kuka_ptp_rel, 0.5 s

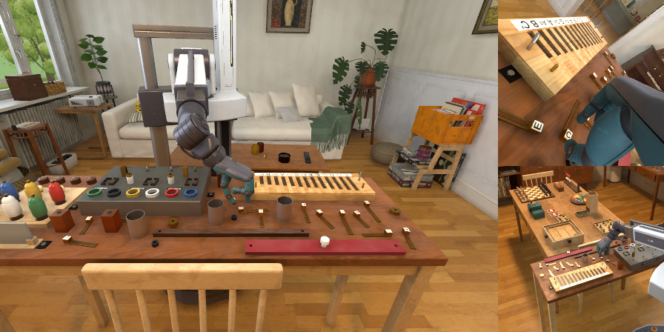R joints 9 77 50 41 -72 -102, 610 32 42, 14 1 -99, 19 98 3, 11, tips 16 26 122, 15 69 122, 6 36 87, -9 32 79, -18 32 70. Torso joints 706. Base. Camera 1156 -145 426, -84 31 -44, 34 94 2

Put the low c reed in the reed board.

PTP_REL {A1 -0.16, A2 -1.99, A3 5.5, A4 0.47, A5 1.92, A6 -0.90}
GRIP(11.2)
SET_index({index_x 0.1, index_y 1.5, index_z 0.0})
